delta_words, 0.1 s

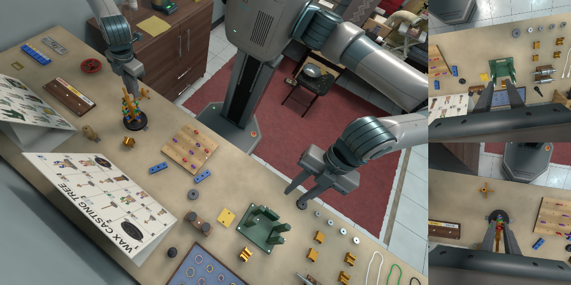R -237 672 556, -2 100 -3, 81 0 -58, 21. L 311 576 146, -15 97 -21, 81 0 -58, 35. Base. Camera 1696, 11 88 46, 99 -12 0

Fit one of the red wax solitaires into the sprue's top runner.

R down 4 tipaway 0 close 21 L right 0 B500500500
